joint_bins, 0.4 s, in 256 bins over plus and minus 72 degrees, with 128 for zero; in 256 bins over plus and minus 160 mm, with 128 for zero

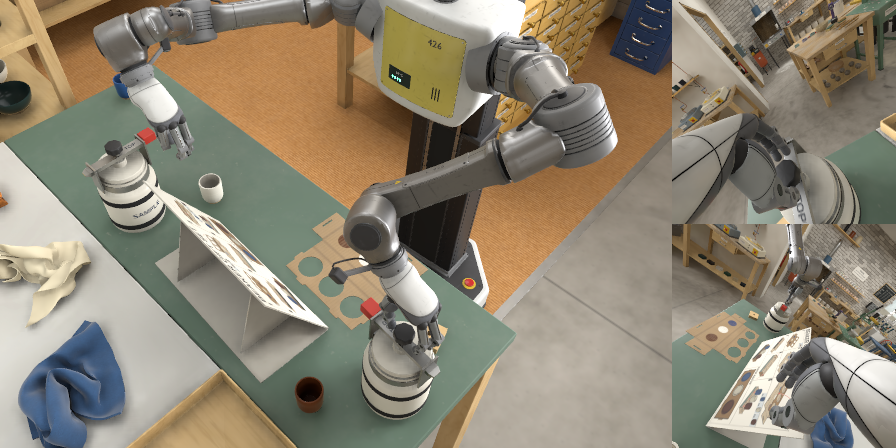R joints 62 58 -28 96 104 -89 -29, 650 -243 1184, 0 1 -100, 18 98 1, 35, tips 14 26 134, 25 77 136, 7 76 136, -11 43 71. L joints 110 61 -118 105 90 -89 149, 656 365 1100, 1 -1 -100, 1 -100 1, 46, tips 13 -20 134, 26 -82 135, 6 -82 135, -11 -44 71. Torso joints 775. Base. Camera 1134 614 2046, -48 -42 -77, -65 76 0

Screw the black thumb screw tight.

128 128 128 128 128 128 128 85 128 128 128 128 128 128 128 128 128 128 128 128 124 119 132 106 153 114 154 82 129 123 128 128 135 128 128 135 128 128 128 128 128 128 128 128
